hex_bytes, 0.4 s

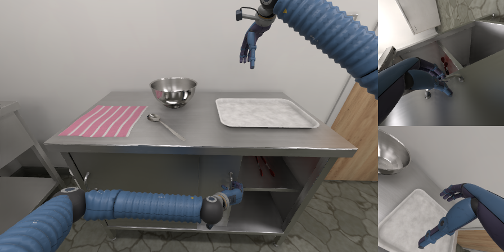R 239 125 690, 0 100 0, 4 0 100, 116, tips 15 -27 139, 23 111 142, 6 111 142, -11 111 137. L 178 653 491, 4 47 88, -100 0 4, 21, tips 15 -23 144, 23 -59 142, 6 -60 142, -10 -60 138. Camera 1283, 0 53 85, 100 1 0

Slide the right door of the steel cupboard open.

800800800800800800000800800800800800800800800800800800800807B627F9800800800F54800800800800800800800800800800800800
